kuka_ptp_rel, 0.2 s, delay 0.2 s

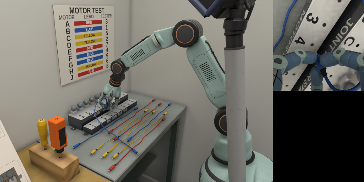R joints -6 17 98 -5 34 9, 560 47 79, 34 0 -94, 94 1 34, 8, tips 0 -11 142, 12 4 132, -12 4 132. Torso joints 136. Base. Camera -106 853 587, 48 -79 -37, -85 -53 3

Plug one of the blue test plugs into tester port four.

PTP_REL {A1 0.08, A2 0.79, A3 1.37, A4 -0.18, A5 -2.84, A6 0.24}
GRIP(0.5)
